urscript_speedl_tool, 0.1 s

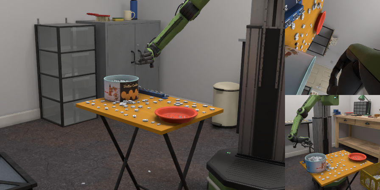R -29 287 1807, -79 21 -58, 57 -11 -81, 0, tips 17 40 106, 19 52 108, 7 44 67, -10 42 59. Base. Camera 444, 0 24 97, 100 -1 0

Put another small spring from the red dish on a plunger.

speedl(in_tool([-0.015, 0.018, -0.074, -0.20, -0.32, -0.32]), a=5)
rq_move(253)
set_thumb([0.000, 0.000, 0.000])
set_index([0.000, 0.000, 0.000])
set_middle([0.000, 0.000, 0.000])
set_ring([0.000, 0.000, 0.000])
set_base([0.000, 0.000, 0.00])
